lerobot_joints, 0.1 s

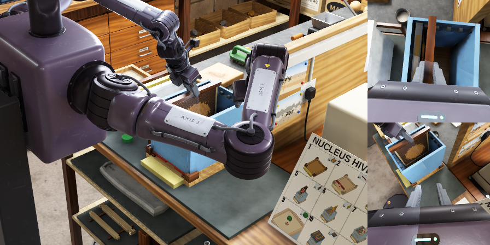R joints 73 68 -62 109 -65 11 -107, 531 -188 370, 32 56 -76, 87 -50 0, 35. L joints 104 27 -117 94 -58 -16 -23, 603 108 253, 48 1 -88, 2 -100 0, 18. Torso joints 933. Base. Camera -483 -1093 1148, 56 64 -53, 76 -65 2
{"right_j1.pos": 72.6, "right_j2.pos": 67.7, "right_j3.pos": -61.6, "right_j4.pos": 109.0, "right_j5.pos": -65.4, "right_j6.pos": 11.1, "right_j7.pos": -107.2, "right_grip.pos": 32, "left_j1.pos": 103.5, "left_j2.pos": 26.7, "left_j3.pos": -116.7, "left_j4.pos": 94.4, "left_j5.pos": -57.9, "left_j6.pos": -16.1, "left_j7.pos": -22.7, "left_grip.pos": 17, "t1.pos": 932.8, "forward.pos": 0.0, "left.pos": 0.0, "turn_left.pos": 0.0}

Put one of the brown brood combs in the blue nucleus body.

{"right_j1.pos": 72.6, "right_j2.pos": 67.7, "right_j3.pos": -61.6, "right_j4.pos": 109.0, "right_j5.pos": -65.4, "right_j6.pos": 11.1, "right_j7.pos": -107.2, "right_grip.pos": 32, "left_j1.pos": 103.1, "left_j2.pos": 26.4, "left_j3.pos": -116.8, "left_j4.pos": 94.2, "left_j5.pos": -57.7, "left_j6.pos": -16.4, "left_j7.pos": -22.7, "left_grip.pos": 0, "t1.pos": 932.9, "forward.pos": 0.0, "left.pos": -0.1, "turn_left.pos": 0.0}
